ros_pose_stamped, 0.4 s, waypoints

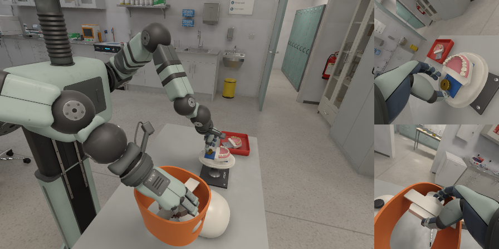R 543 -164 1100, 8 42 -90, 98 -20 0, 54, tips 12 6 104, 21 73 105, 5 71 105, -8 37 47. L 503 217 991, 0 0 -100, -8 -100 0, 37, tips 12 -14 104, 20 -64 105, 6 -64 105, -8 -34 55. Base. Camera 665 -438 1448, -33 82 -47, 92 40 4
right_pose: {position: {x: 0.5435, y: -0.1643, z: 1.1004}, orientation: {x: -0.755, y: -0.618, z: -0.169, w: 0.138}}
right_gripper: {position: 0.0541}
right_thumb: {thumb_x: 0.0120, thumb_y: 0.0056, thumb_z: 0.1045}
right_index: {index_x: 0.0206, index_y: 0.0733, index_z: 0.1052}
right_middle: {middle_x: 0.0053, middle_y: 0.0712, middle_z: 0.1049}
right_ring: {ring_x: -0.0083, ring_y: 0.0365, ring_z: 0.0471}
left_pose: {position: {x: 0.5028, y: 0.2170, z: 0.9915}, orientation: {x: 0.999, y: -0.042, z: 0.000, w: 0.001}}
left_gripper: {position: 0.0371}
left_thumb: {thumb_x: 0.0121, thumb_y: -0.0142, thumb_z: 0.1040}
left_index: {index_x: 0.0198, index_y: -0.0637, index_z: 0.1050}
left_middle: {middle_x: 0.0058, middle_y: -0.0641, middle_z: 0.1052}
left_ring: {ring_x: -0.0082, ring_y: -0.0339, ring_z: 0.0550}
base: {forward: 0.0000, left: 0.0000, turn_left: 0.000}

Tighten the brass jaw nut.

right_pose: {position: {x: 0.5433, y: -0.1644, z: 1.1013}, orientation: {x: -0.755, y: -0.618, z: -0.169, w: 0.138}}
right_gripper: {position: 0.0390}
right_thumb: {thumb_x: 0.0147, thumb_y: 0.0341, thumb_z: 0.1000}
right_index: {index_x: 0.0187, index_y: 0.0595, index_z: 0.1042}
right_middle: {middle_x: 0.0064, middle_y: 0.0584, middle_z: 0.1021}
right_ring: {ring_x: -0.0082, ring_y: 0.0366, ring_z: 0.0472}
left_pose: {position: {x: 0.5026, y: 0.2176, z: 0.9821}, orientation: {x: 0.970, y: 0.243, z: -0.002, w: 0.004}}
left_gripper: {position: 0.0375}
left_thumb: {thumb_x: 0.0122, thumb_y: -0.0145, thumb_z: 0.1041}
left_index: {index_x: 0.0198, index_y: -0.0635, index_z: 0.1049}
left_middle: {middle_x: 0.0058, middle_y: -0.0640, middle_z: 0.1050}
left_ring: {ring_x: -0.0082, ring_y: -0.0342, ring_z: 0.0544}
base: {forward: -0.0001, left: 0.0000, turn_left: 0.000}
